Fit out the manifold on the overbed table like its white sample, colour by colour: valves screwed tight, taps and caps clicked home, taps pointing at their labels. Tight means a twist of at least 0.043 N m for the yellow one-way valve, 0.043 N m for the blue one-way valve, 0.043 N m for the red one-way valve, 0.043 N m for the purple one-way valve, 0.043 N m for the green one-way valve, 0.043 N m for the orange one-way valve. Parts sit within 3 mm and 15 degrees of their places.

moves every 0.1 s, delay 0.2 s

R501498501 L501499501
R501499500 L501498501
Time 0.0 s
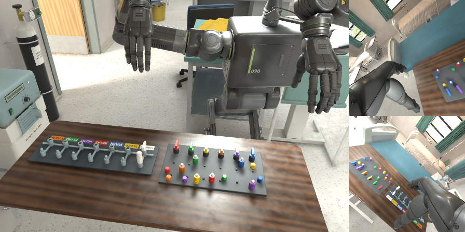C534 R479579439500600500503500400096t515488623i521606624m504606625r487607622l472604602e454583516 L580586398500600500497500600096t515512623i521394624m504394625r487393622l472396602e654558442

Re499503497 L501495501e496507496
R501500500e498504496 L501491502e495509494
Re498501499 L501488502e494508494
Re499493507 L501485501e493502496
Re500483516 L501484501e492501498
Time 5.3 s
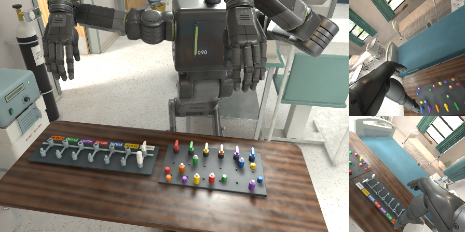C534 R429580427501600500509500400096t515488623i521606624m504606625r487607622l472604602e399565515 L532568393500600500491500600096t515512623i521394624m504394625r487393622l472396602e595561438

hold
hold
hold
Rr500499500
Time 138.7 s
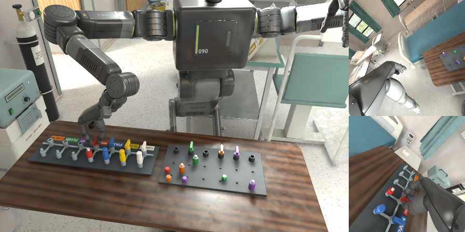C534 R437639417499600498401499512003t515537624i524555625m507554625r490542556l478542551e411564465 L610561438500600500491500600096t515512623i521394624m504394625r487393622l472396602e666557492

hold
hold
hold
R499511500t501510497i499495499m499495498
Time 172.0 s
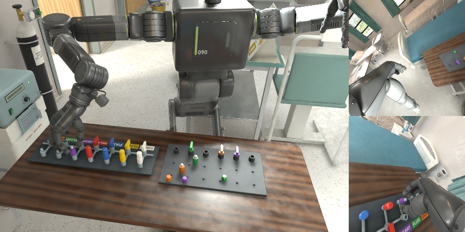C534 R424635406500600501435501424023t515528625i524565626m506566625r490540566l478539559e399577493 L609561437500600500491500600096t515512623i521394624m504394625r487393622l472396602e666557491

R499505498499459500500
R499502498499479500500
hold
hold
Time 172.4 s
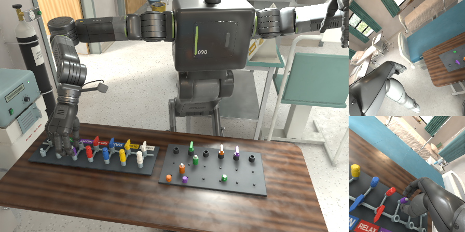C534 R423637406500600499486499401023t515528625i524565626m506566625r490540566l478539559e398581504 L609561438500600500491500600096t515512623i521394624m504394625r487393622l472396602e666557491

hold
R500500500t500505500i500495500m500497500
R500500500500501500500t500507500i500494500m500495500
R500500500i500493500m500495500
R501500500500500500500t500506500i500493500m500495500
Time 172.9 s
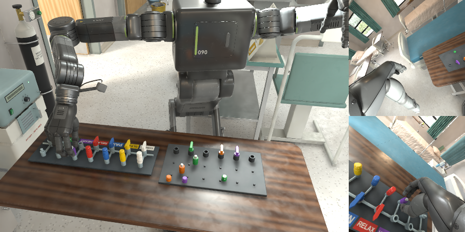C534 R423637406500600499486499401021t515529625i524564626m506565625r490540566l478539559e398581504 L609561437500600500491500600096t515512623i521394624m504394625r487393622l472396602e666557491

Rt500501499i500493499m500495500
R500500499500503500500i500498499m500495500
R500500500501519500500t501505499i499496499m500499500
R501500500501536500500t501514497i498494498m500498498r500500499
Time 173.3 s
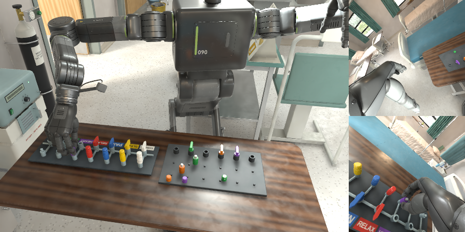C534 R423637406500600499486499401010t515533625i524557626m506559626r490540566l478539559e398581504 L609561438500600500491500600096t515512623i521394624m504394625r487393622l472396602e666557491

R501500500500549500500t502520494i498490497m499494497r500500497l501501497
R501500499500556500500t503522492i497488495m499491495
R500500499500561500500t504522492i497488495m499490495r500500497
R500500499500564500500i497488495r500500497l501500498
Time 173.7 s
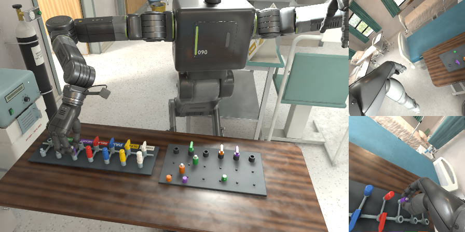C534 R423638406500600500442500419007t514535625i525556626m506558625r491540564l479539557e399577493 L610561438500600500490500600096t515512623i521394624m504394625r487393622l472396602e666557491

R499499499500564501500l500500498
R499499499501564501500m500492496r499500497l500500498
R499499500501565500500
R500500500500565500500t506522492i497489496r500501497l500501498e525495459
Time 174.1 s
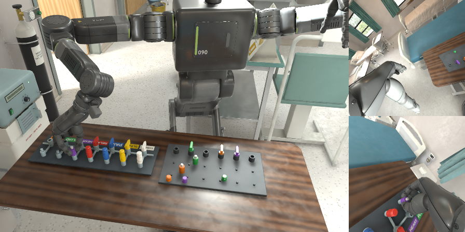C534 R423638406500600499401500489006t513535625i525555626m506557625r491540561l479540555e407573471 L610561437500600500491500600096t515512623i521394624m504394625r487393622l472396602e666557491

R500500500500565500500e524494465
R500500501501564500500e522492471
R499500501500565499500r500501498l500501498
R500499501500565499500e512501485
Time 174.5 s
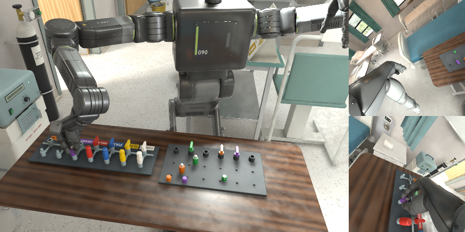C534 R423638406499600500419499559006t513536625i525555626m506558625r490541558l479541553e413571460 L610561437500600500491500600096t515512623i521394624m504394625r487393622l472396602e666557491

R500499501500564499500
R500499501500563500500r499501499
R500500501499563500500
R500500501499563500500
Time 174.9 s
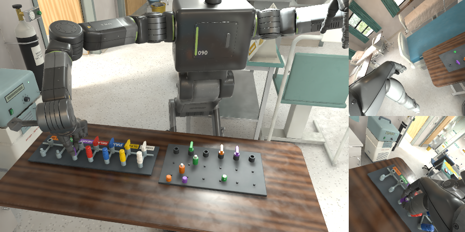C534 R423638406500600501503499600006t514536625i525556626m506558625r490542556l478542551e418572453 L609561437500600500491500600096t515512623i521394624m504394625r487393622l472396602e666557491

R500499501499564500500
R501499501500564500500
R501499501500564500500t509521492m499490495r500501500
R501499500500565500500
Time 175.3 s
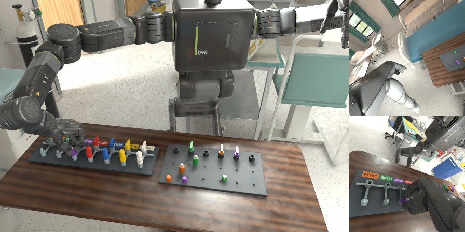C534 R423638406500600500576500565005t511536624i525555626m506559625r490543556l478542551e411575462 L609561437500600500491500600096t515512623i521394624m504394625r487393622l472396602e666557491

R502499500499553500500t514521492m499489495
R502498499499531499500
Rt519519493m500487494
hold
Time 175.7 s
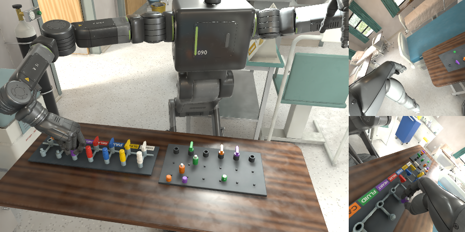C534 R423638407500600501600500494001t505539623i524550624m506559625r490543556l478542551e403577479 L609561438500600500491500600096t515512623i521394624m504394625r487393622l472396602e666557491

hold
R502498498500501501500t516515495i498495498m499489495
Rt506506499i499498499m499496498
Rt500499500i500501500m499500500
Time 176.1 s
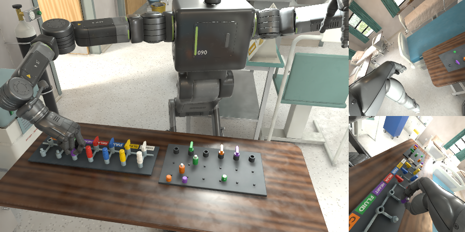C534 R423638407501600500599499490001t505539623i524550624m507560625r490543556l478542551e403577480 L609561437500600500491500600096t515512623i521394624m504394625r487393622l472396602e666557491

R502496498499499500500i500502500m500501500
R502487498t501498500i500503500m500502500
R506477498500496500500t502498500i500504500m500502500
R522471499500485501500t503495500i500505500m500504500r500499501l500500501
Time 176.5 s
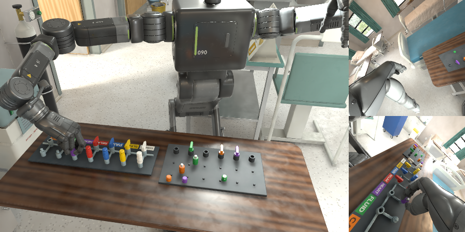C534 R423638407501600500599499489005t504537623i525551624m506562626r490543556l478542551e402577480 L609561438500600500491500600096t515512623i521394624m504394625r487393622l472396602e666557491

R540473500500471501500t506491501i500512501m500507500r500498503l500499504
R556483501500460501500t507492501m500505500r500497504l500499503e516489465
R564492501500455500500t506495501i499508501m500501500r500499506l501498505e523489455
R567498501501452500500t504498501r500499505l500500503
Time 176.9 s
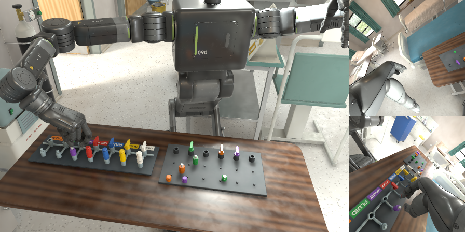C534 R430629406501600500600500507016t507532623i525559625m506566625r490542557l478541552e404575477 L609561437500600500490500600096t515512623i521394624m504394625r487393622l472396602e666557491

R567499501501453500500r500499503l500500503
R568499502500452500500t502500500r500500502
R567499502500453500500r500500502l501500501
R567499502500452500500t501500500l501500501
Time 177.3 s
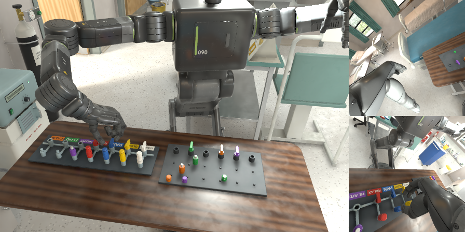C534 R458627406500600500572500569025t514527624i524566626m506567625r490540564l478540557e418571454 L610562437500600500490500600096t515512623i521394624m504394625r487393622l472396602e666557491

R567499502500452500500r500500502e557493456
R567499502500452500500l500499501e563490460
R567499503500453500500e569481466
R566499503500454500500e577471472
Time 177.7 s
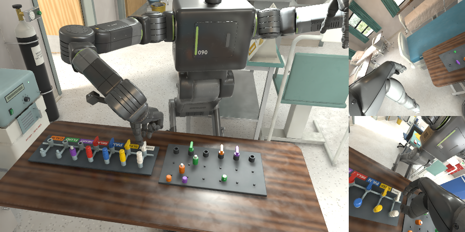C534 R484627407500600500516500599025t515527624i524566626m506567625r490540566l479540558e439568437 L610561437500600500491500600096t515512623i521394624m504394625r487393622l472396602e666557491

R567498503500453499500l501500501e581472480
R566498502500453499500e581478488
R566499503500453500500e578488495
R566499502500452500500e575494501
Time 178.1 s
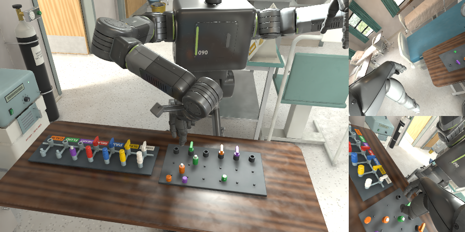C534 R510627407500600500455500589025t515527624i524566626m506567625r490540566l479539559e469559428 L610562437500600500491500600096t515512623i521394624m504394625r487393622l472396602e666557491

R564501502500453500500e566506503
R561506502500455499500e558520504
R553513502500461499500e545530504
R534518502500474499500e527531502
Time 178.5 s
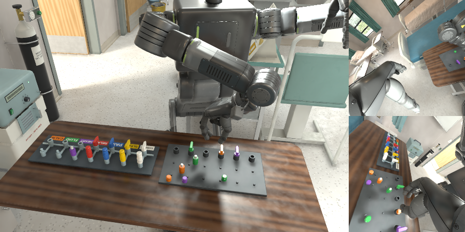C534 R536627408499600500411499545025t515527624i524566626m506567625r490540567l479539560e496561429 L610562437500600500491500600096t515512623i521394624m504394625r487393622l472396602e666557491

R516519501499487499500e512527500
R503513500e503516499
Re501509499
R499499501
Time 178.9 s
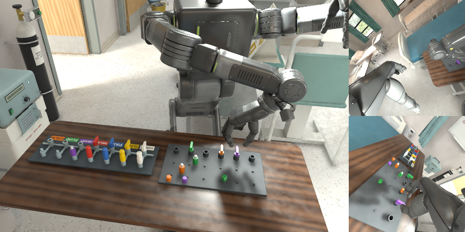C534 R548633408499600500401499515025t515527624i524566626m506567625r490540567l479539560e503569430 L610562437500600500491500600096t515512623i521394624m504394625r487393622l472396602e665557491

hold
hold
hold
hold
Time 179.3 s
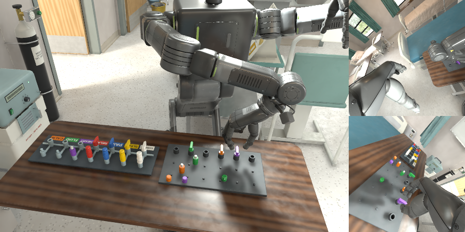C534 R548635408500600500401500515025t515527624i524566626m506567625r490540567l479539560e503571429 L610562437500600500491500600096t515512623i521394624m504394625r487393622l472396602e665557491

R497499501
hold
hold
hold
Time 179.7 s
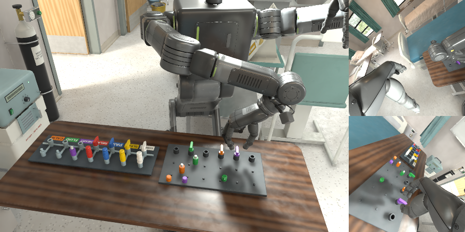C534 R548635408500600500401500515025t515527624i524566626m506567625r490540567l479539560e503571429 L610562437500600500491500600096t515512623i521394624m504394625r487393622l472396602e665557491

R499503501t500503500i500496500m500497500
R499507501t500505500i500494500m500495500
R499511501500501500500t500505500i500494500m500495500
R500511501t500504500i500494500m500495500
R500509501t500504500i500494500m500495500
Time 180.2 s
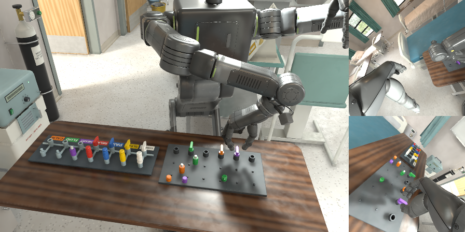C534 R548637408500600500401500515018t515530624i524562626m506563625r490540567l479539560e503573429 L610562437500600500491500600096t515512623i521394624m504394625r487393622l472396602e665557491

R499505501t500504500i500494500m500495500
R499502501t500504500i500493500m500494500
Rt500504500i500497500m500494500
Rt500503499i499496498m500498499
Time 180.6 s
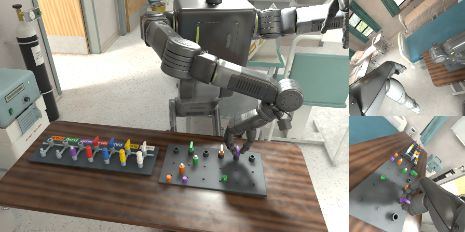C534 R548640408500600500401500516008t515534624i524556626m506558626r490540567l479539560e503574429 L610562437500600500491500600096t515512623i521394624m504394625r487393622l472396602e665557491

Rt501511497i498493497m499495497r500500498l500500498
Rt502518493i497490496m499492495r500500497
R499498501t502520492i497488495m499491495r500500497l500500497
R499489501t502520492i497487495m499490495r500500497
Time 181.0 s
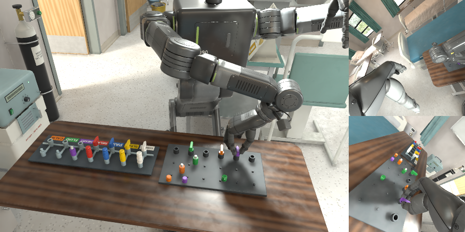C534 R548640408500600500401500516004t515536624i524554626m506556626r490540566l479539559e503575429 L610562437500600500491500600096t515512623i521394624m504394625r487393622l472396602e665557491

R496478501t502519493r500500497l501501498
R484467502r500500497l501501498e483477497
R468464503t502514496i497491497m500493497r500500497l501501498e469467496
R450473504t502514495r500500497l500500498e456457498 Le501501501
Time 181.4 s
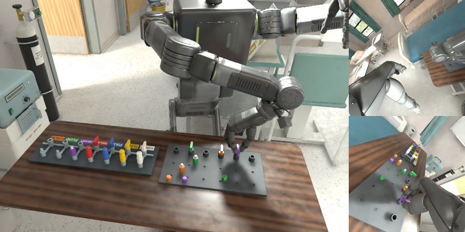C534 R547635408500600500401500516003t515537624i525553626m506555625r490540562l479540556e501570429 L610562437500600500490500600096t515512623i521394624m504394625r487393622l472396602e665557491

R439486505t502517494i497490496m500492496l500500498e452453503
R432496507t503519493i497489496m500491496r500501497l500500498e446463505
R432499507t503520492i497488495m499490495l500501498e447471508
R433500507e446477511
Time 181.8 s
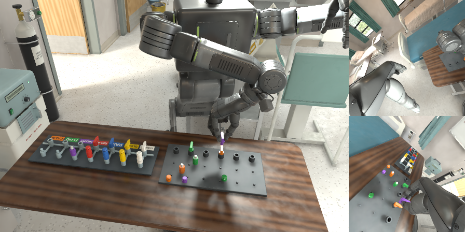C534 R528627410500600499401500516003t515536624i525553626m506555625r490540559l479540553e482554429 L610562437500600500491500600096t515512623i521394624m504394625r487393622l472396602e666557491

R433498506r500501499l500501499e446482514
R433499507e443490516
R432499507
R433499506r499502499
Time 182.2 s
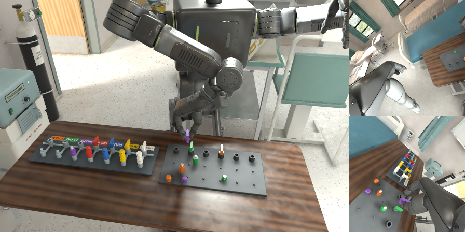C534 R506627412500600500401500516003t515536624i525552626m506555626r490541557l478541551e466548433 L610562437500600500491500600096t515512623i521394624m504394625r487393622l472396602e666557491

R433499506
R433499506500499501500
R433499507
R434499506
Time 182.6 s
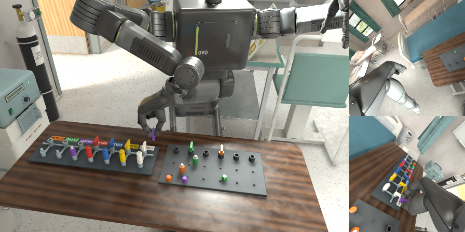C534 R477627414500600500401500516003t514536624i525552626m506555626r490543556l478542551e437548444 L610562437500600500491500600096t515512623i521394624m504394625r487393622l472396602e666557491

R433499506
R433499506
R434500506
R438504506e463529544
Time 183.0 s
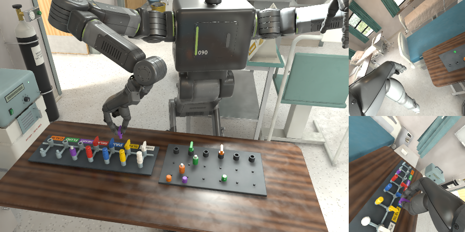C534 R451627417500600500401500515003t514536624i525552626m506555626r490543556l478542551e417553461 L610562437500600500491500600096t515512623i521394624m504394625r487393622l472396602e666557491

R444508505e469537539
R461513503t504520492
R478515502
R493511500
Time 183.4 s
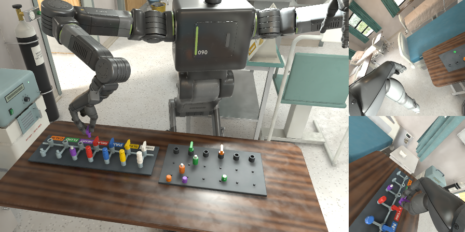C534 R428629419500600500401500515003t515536624i525552626m506555626r490543556l478542551e405565476 L609561437500600500491500600096t515512623i521394624m504394625r487393622l472396602e666557491

Rt504515495i496491496m500493496
hold
R501499500m500493497
hold
